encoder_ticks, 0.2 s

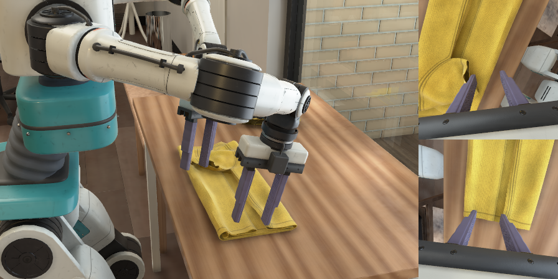R joints 87 47 -110 101 -84 78 -40, 384 -240 38, -26 0 -97, 97 2 -26, 54. L joints 90 19 -113 107 -84 60 28, 315 9 41, -21 -15 -97, -80 -54 26, 55. Torso joints 313. Base. Camera 107 -1104 638, 19 88 -43, 98 -22 0
3036,2587,802,3193,1092,2935,1596,54,3067,2263,760,3269,1095,2730,2364,55,313,0,0,2048

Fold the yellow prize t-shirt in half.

3052,2591,807,3212,1090,2953,1562,54,3084,2266,767,3283,1102,2738,2412,55,313,0,0,2048
